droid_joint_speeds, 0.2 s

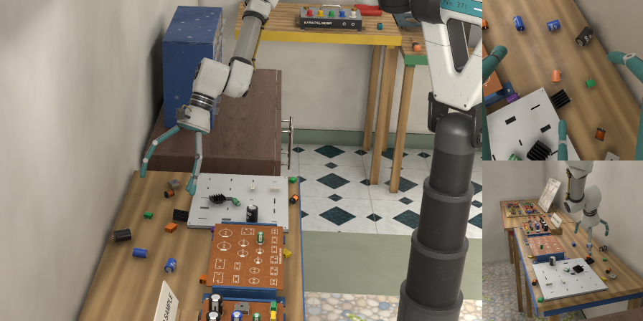R joints 66 91 -113 111 40 -17 157, 470 -502 103, 52 13 -84, -15 -96 -24, 159, tips 0 -96 200, 70 40 200, -70 40 199. Torso joints 523. Base. Camera 1498 844 1033, -61 -65 -45, -74 67 2

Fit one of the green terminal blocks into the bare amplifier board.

[-0.01, -0.03, 0.11, -0.19, 1.21, 0.24, -0.62, 0.09, 0.000, 0.000, 0.000, 0.000, 0.000, 0.000, 0.000, 0.000, 0.000, 0.000, 0.000, 0.000, 0.00]
